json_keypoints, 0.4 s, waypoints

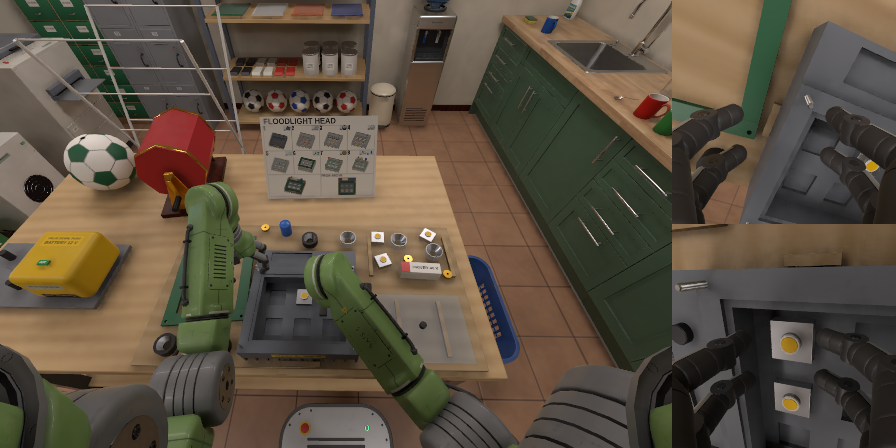R 413 13 105, 31 0 -95, -95 1 -31, 49, tips 18 -32 146, 18 33 146, -18 33 146, -18 -32 146. L 460 238 147, 0 0 -100, 34 -94 0, 62, tips 18 39 147, 18 -39 146, -18 -39 147, -18 39 147. Base. Head 0 52. Camera 107 0 786, 62 0 -78, 0 -100 0
{"right": {"points": [376.8, 12.7, 219.1, 446.0, 12.5, 115.3, 380.7, 13.1, 94.4], "thumb": [18.4, -32.0, 146.4], "index": [18.4, 32.6, 146.3], "middle": [-18.4, 32.5, 146.3], "ring": [-18.4, -32.0, 146.4]}, "left": {"points": [460.2, 238.3, 266.9, 473.8, 199.3, 147.0, 446.3, 276.7, 146.8], "thumb": [18.4, 39.2, 146.6], "index": [18.4, -38.9, 146.4], "middle": [-18.4, -38.7, 147.0], "ring": [-18.4, 39.0, 146.7]}, "base": [0.0, 0.0, 0.000], "head": [0.002, 0.901]}

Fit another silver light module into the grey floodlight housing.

{"right": {"points": [427.8, 1.6, 259.7, 459.3, -0.6, 141.6, 412.2, 3.1, 138.4], "thumb": [18.4, -19.6, 146.4], "index": [18.4, 21.2, 146.3], "middle": [-18.4, 20.2, 146.3], "ring": [-18.4, -19.7, 146.4]}, "left": {"points": [461.1, 238.5, 266.5, 474.6, 199.5, 146.6, 447.1, 276.8, 146.4], "thumb": [18.4, 39.5, 146.3], "index": [18.4, -38.6, 146.4], "middle": [-18.4, -38.6, 147.1], "ring": [-18.4, 38.6, 146.0]}, "base": [-0.1, 0.0, 0.000]}
